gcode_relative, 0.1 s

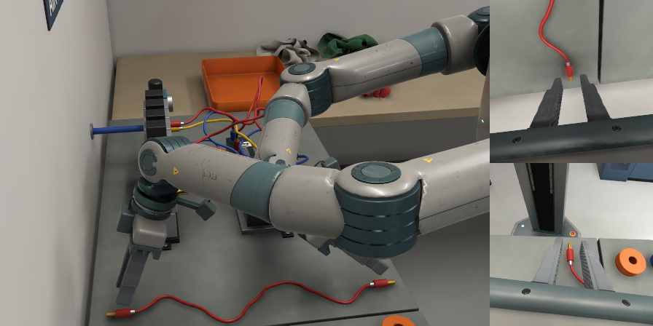R 379 171 902, -76 -1 -64, -2 100 0, 31. L 824 248 902, 34 5 -94, -16 99 0, 31. Base. Camera 628 1043 1583, -1 -88 -48, -100 1 0

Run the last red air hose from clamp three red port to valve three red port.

T1 G91 G1 X-1.0 Y0.5 Z-6.9 A0.0 B0.0 C0.0 S23.8
T2 G91 G1 X0.5 Y-0.5 Z-7.2 A0.0 B0.0 C0.0 S24.3
